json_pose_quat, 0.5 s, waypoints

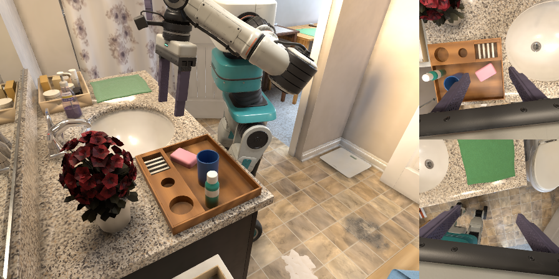R 393 -200 320, 0 0 -100, 0 -100 0, 128. L 334 450 199, 16 8 -98, 40 -91 -1, 89. Base. Camera 328 1072 514, -13 -81 -57, -99 16 0
{"right": {"position": [0.393, -0.200, 0.320], "rotation": [0.001, -1.000, 0.000, 0.000], "gripper": 0.128}, "left": {"position": [0.334, 0.450, 0.199], "rotation": [0.023, -0.974, -0.206, -0.088], "gripper": 0.089}, "base": [0.000, 0.000, 0.000]}

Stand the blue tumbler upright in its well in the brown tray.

{"right": {"rotation": [0.000, -1.000, 0.000, -0.001]}, "left": {"position": [0.250, 0.559, 0.124], "rotation": [0.038, -0.947, -0.294, -0.120], "gripper": 0.086}}
